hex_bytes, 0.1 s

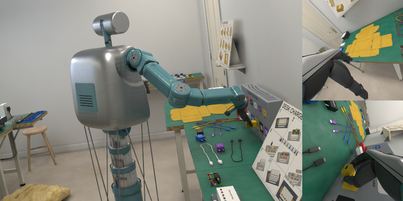R 427 540 1751, 47 88 1, -1 -1 100, 29, tips 18 25 124, 23 69 126, 7 69 125. L -121 409 2297, 0 100 0, -71 0 -70, 96, tips 15 12 123, 21 -106 124, 4 -106 125. Base. Camera 1424, -3 20 98, 99 15 0

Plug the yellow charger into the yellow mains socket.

7E280280D800800800D9A800800800800800800800800800800800800800800800000800800800800800800800800800800800800
